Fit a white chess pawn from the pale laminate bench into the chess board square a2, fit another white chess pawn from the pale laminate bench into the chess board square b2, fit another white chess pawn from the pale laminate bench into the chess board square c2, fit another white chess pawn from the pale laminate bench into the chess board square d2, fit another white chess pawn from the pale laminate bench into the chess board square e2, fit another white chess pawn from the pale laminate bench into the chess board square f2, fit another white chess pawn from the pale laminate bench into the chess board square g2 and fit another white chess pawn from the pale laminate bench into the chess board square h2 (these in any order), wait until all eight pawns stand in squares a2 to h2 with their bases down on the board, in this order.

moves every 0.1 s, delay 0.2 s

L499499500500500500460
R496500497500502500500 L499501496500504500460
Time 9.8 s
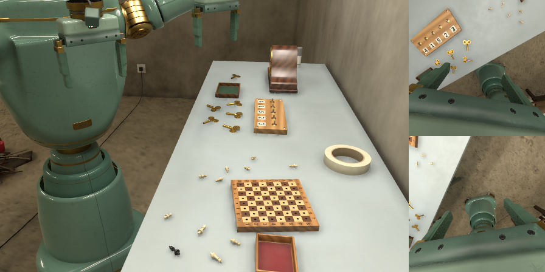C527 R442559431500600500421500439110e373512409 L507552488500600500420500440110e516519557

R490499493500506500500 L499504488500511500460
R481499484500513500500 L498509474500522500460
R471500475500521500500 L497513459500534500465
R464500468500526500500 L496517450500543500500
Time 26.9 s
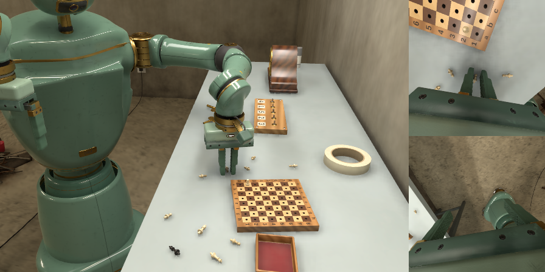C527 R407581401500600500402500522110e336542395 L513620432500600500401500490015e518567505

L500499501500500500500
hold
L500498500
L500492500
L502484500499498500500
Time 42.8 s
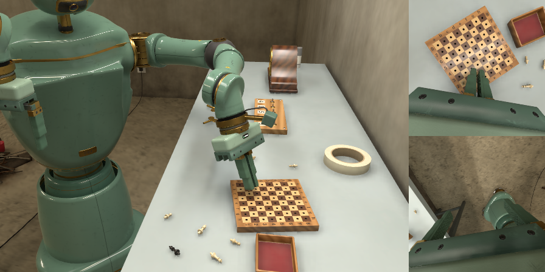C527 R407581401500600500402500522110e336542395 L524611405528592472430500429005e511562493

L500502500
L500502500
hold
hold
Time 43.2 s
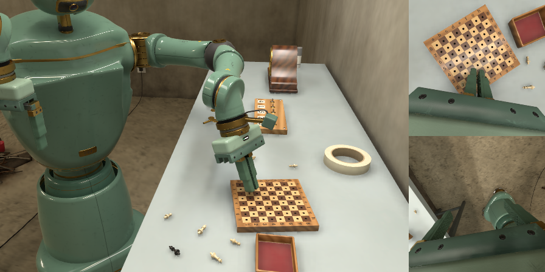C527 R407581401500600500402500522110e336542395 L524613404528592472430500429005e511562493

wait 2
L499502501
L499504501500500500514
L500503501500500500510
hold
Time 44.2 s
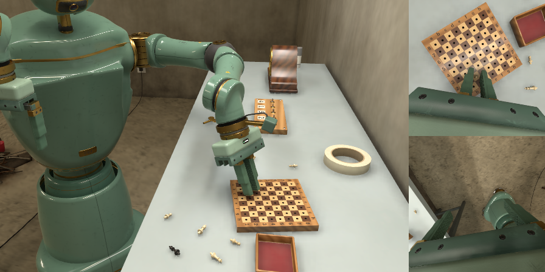C527 R407581401500600500402500522110e336542395 L524614405528592472430500429015e511563493

L501481510501490502500
L503483519503480504500
L506488529504469506500
L507493537504460508500
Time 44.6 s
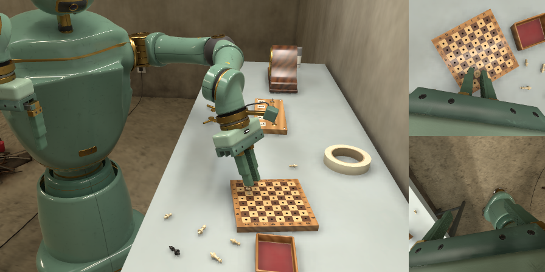C527 R407581401500600500402500522110e336542395 L525607408530593478441500419015e511558493

L507497542503455510500
L506500543502453510500
L506502543500453510500
L505504543499453511500e512489527
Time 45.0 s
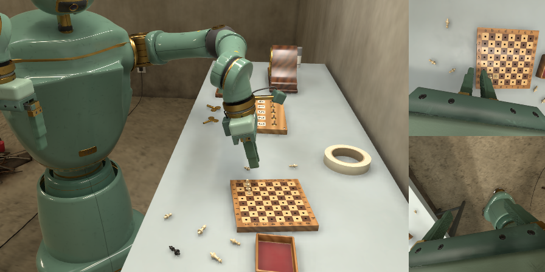C527 R407581401500600500402500522110e336542395 L528606424524597499499499400015e513552498

L505509543497453511500e514491533
L504513542496454509500
L503514537495459507500
L502513531495466506500e510495535
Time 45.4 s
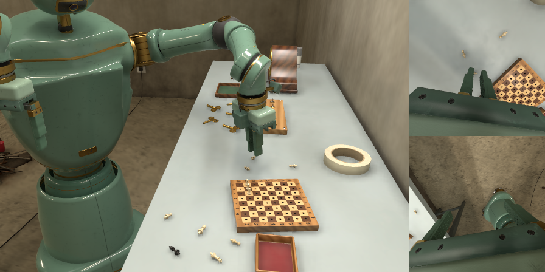C527 R407581401500600500402500522110e336542395 L530609442508600505562499421015e519549511

L501510521496477504500e502484522
L500507513497486502500e498482511
L500503506499493501500e497488504
L500500503
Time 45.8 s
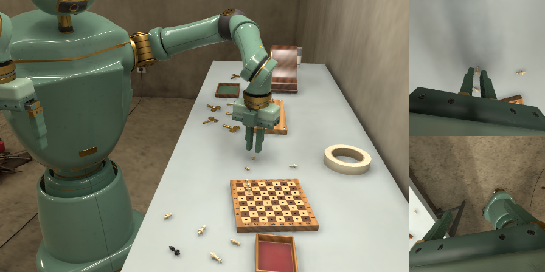C527 R407581401500600500402500522110e336543394 L531614451501600500586499449015e521544521

hold
hold
hold
hold
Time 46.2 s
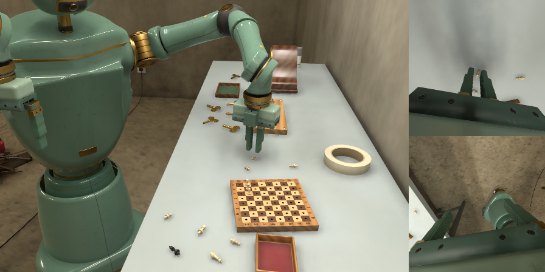C527 R407581401500600500402500522110e336542395 L531615452500600500587500451015e520543522

L502504500500502500500
L504510500500505500500
L504512500
L502510500
L500506500
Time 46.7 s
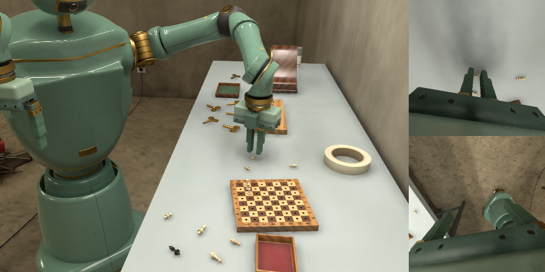C527 R407581401500600500402500522110e336542395 L533617451500600500585500447015e521545521

L499503501
hold
L500500501
hold
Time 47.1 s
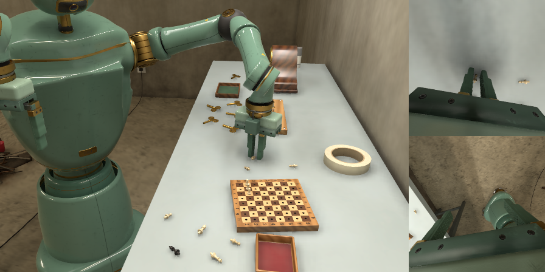C527 R407581401500600500402500522110e336542395 L533620451500600500585500447015e521546521

hold
L500499501
L500499501500501500485
hold
L499499501500500500500
hold
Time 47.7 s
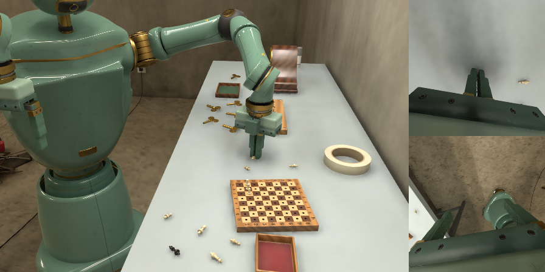C527 R407581401500600500402500522110e336542395 L533620452500600500584500446005e521546521

L500497500
L500491500
L502484498501502499500
L509478491505509496500
L517474480511517492500
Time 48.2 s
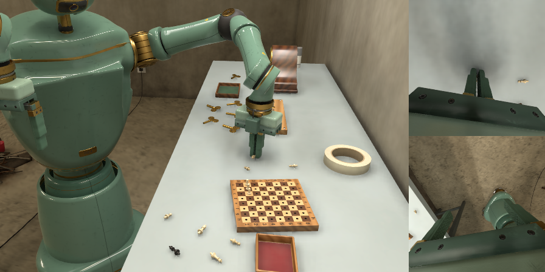C527 R407581401500600500402500522110e336542395 L533616451500600501584500446005e521545521

L527477467516527485500
L535482457518535478500e471515433
L539492453517539473500e471525440
L538500453514539471500
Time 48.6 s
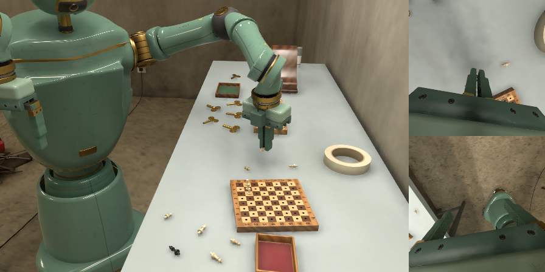C527 R407581401500600500402500522110e336542395 L542608441517597515565500424005e512546499

L534505457510535472500
L528506463505530476500
L520506474502522483500e500514497
L512506484500514489500e503510501
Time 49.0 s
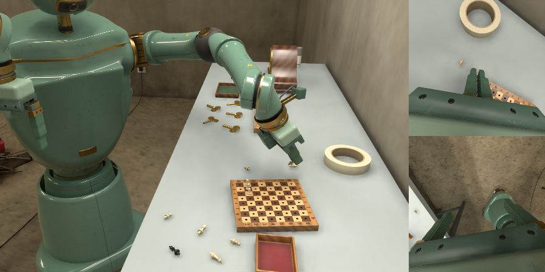C527 R407581401500600500402500522110e336542395 L556609423559580512519501402005e503556485

L506504493500507494500e503506503
Le501501501
hold
L499498500
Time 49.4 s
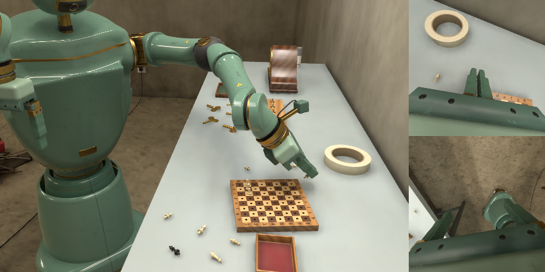C527 R407581401500600500402500522110e336542395 L561611417571571501501500400005e504559485

L499499500
hold
hold
hold
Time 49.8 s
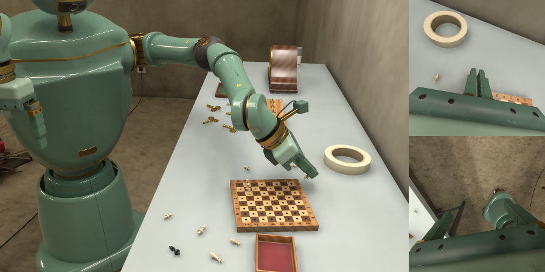C527 R407581401500600500402500522110e336542395 L561611417571571501501500400005e504559485

L499505501499500500509
L498510501
L498511501
L497508501500500500509
L495504501
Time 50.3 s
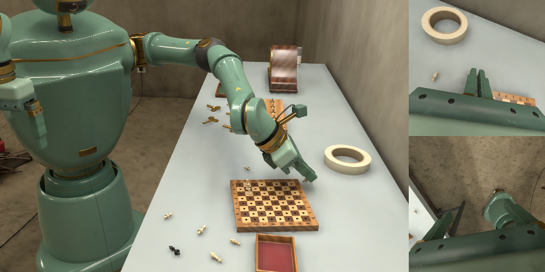C527 R407581401500600500402500522110e336542395 L560614417571571501501500400005e504560485

L494499501
L493495501
L493494500
L493494500500500500509
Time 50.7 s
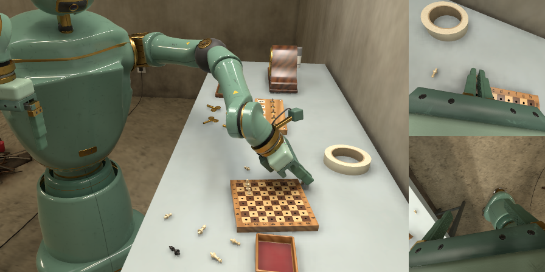C527 R407581401500600500402500522110e336542395 L558614417571571501501500400006e505559486

L492494500
L492493501500500501500
L492493501500500502500
L493493500500500504500
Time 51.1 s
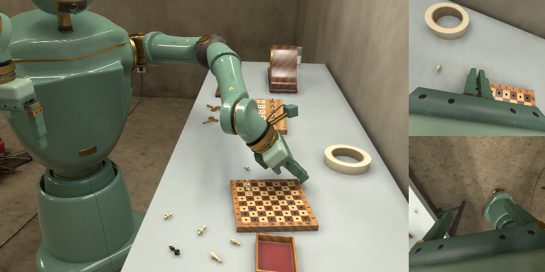C527 R407581401500600500402500522110e336542395 L555612417570571500501500400006e505557487

L495492500500500506500
L497494500
L499497501500500502500
hold
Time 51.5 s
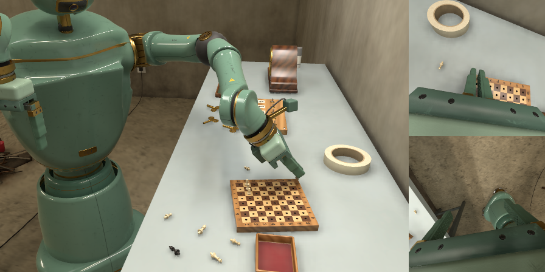C527 R407581401500600500402500522110e336542395 L553609417566575501501500400006e505555487

L500499500
hold
hold
L491498496500506502490
L481498489500515505500
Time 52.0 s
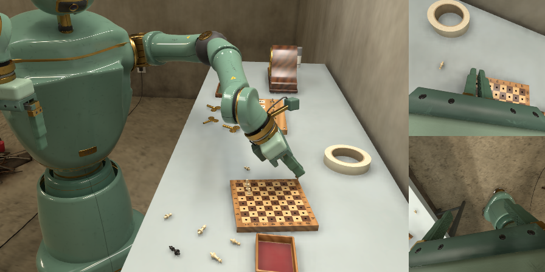C527 R407581401500600500402500522110e336542395 L553609417565576501501500400006e505555487

L465499480502528510500
L452501473504538515500
L449501472505539515500
L455502475506535512500e498504496
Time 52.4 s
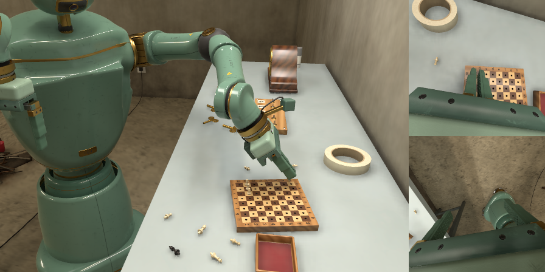C527 R407581401500600500402500522110e336542395 L542609410555582485472501404005e508554491

L467504482505525508500
L479503488503516505500
L490502495501508503500
hold
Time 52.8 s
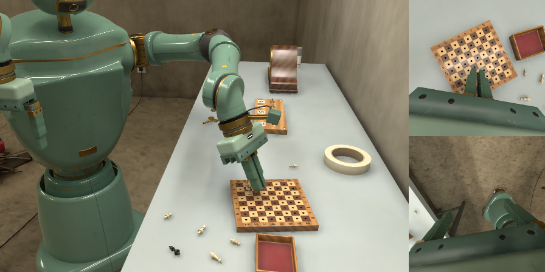C527 R407581401500600500402500522110e336542395 L526611401533590472434501425005e507556489

hold
hold
hold
L500501500
L499502500
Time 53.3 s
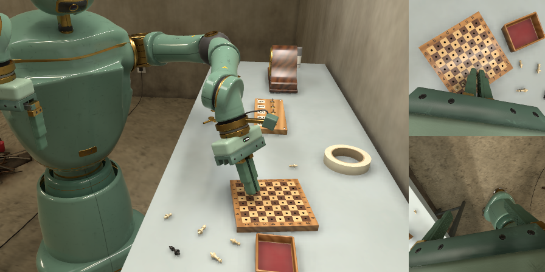C527 R407581401500600500402500522110e336542395 L524611400530591471430500428005e507556489

L500502500
L501502500
L500502500
hold
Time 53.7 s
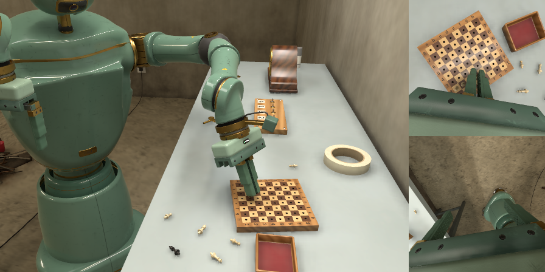C527 R407581401500600500402500522110e336542395 L525612400530591471430500428005e507557489

hold
L500500501
hold
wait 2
L499501501
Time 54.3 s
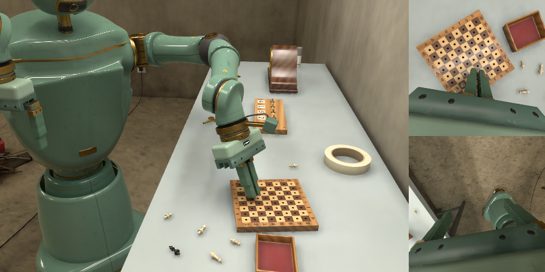C527 R407581401500600500402500522110e336542395 L524613400530591471430500428005e507557489

L499503501500500500514
L500502500500500500510
L500500500
hold
L499498501
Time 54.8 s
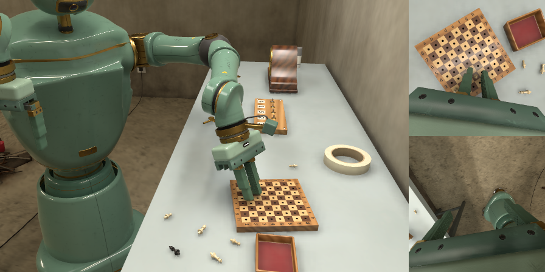C527 R407581401500600500402500522110e336542395 L525614400530591471430500428015e507558489

L500492501
L501485502501502500500
L504481506502512501500
L508482511503523503500
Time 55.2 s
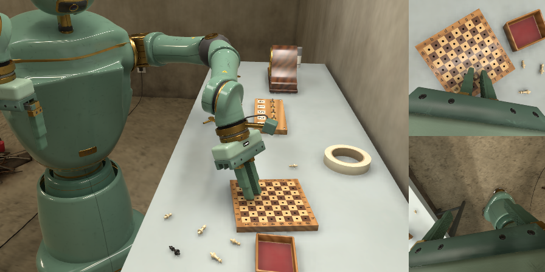C527 R407581401500600500402500522110e336542395 L524612400530591471430500428015e507556489

L513489519505536504500
L516495524508547504500
L516498528509553503500
L515500531509554501500
